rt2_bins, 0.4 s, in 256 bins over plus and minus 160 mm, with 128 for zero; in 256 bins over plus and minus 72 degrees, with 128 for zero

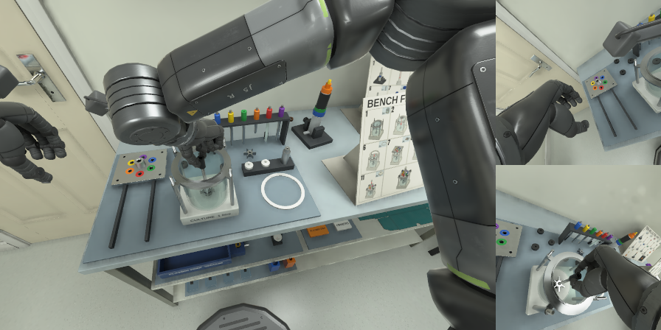R 453 15 981, 1 0 -100, 87 -50 1, 3, tips 16 34 124, 15 61 125, 7 44 66, -10 42 59, -22 41 53. L 414 248 1057, 0 0 -100, -100 -9 0, 39, tips 15 -20 125, 21 -74 126, 4 -74 125, -12 -75 122, -27 -77 109. Base. Head -13 41. Camera 132 -16 1301, 65 -16 -74, -22 -98 3

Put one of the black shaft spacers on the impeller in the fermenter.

0 128 128 126 128 128 128 255 128 128 128 128 128 128 128 128 128 128 128 128 128 128 128 128 128 128 128 128 128 149 128 128 128 128 128 128 128 128 128 128 128 128 128 128 128 128 128 128 128 128
